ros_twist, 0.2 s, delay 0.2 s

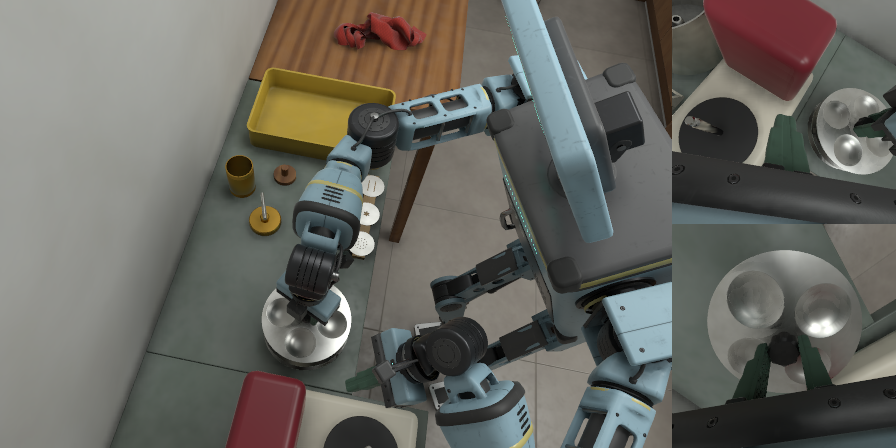R 558 53 124, 2 0 -100, -70 71 -2, 31. L 505 223 221, 64 -1 -77, -1 -100 1, 0. Base. Camera 627 397 1107, -14 -47 -87, -98 18 6

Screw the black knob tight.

right_twist: {linear: {x: 0.003, y: 0.004, z: -0.008}, angular: {x: 0.04, y: -0.03, z: -2.11}}
right_gripper: {position: 0.020}
left_twist: {linear: {x: 0.000, y: 0.000, z: 0.000}, angular: {x: 0.00, y: 0.00, z: 0.00}}
left_gripper: {position: 0.000}
cmd_vel: {linear: {x: 0.000, y: 0.000}, angular: {z: 0.00}}
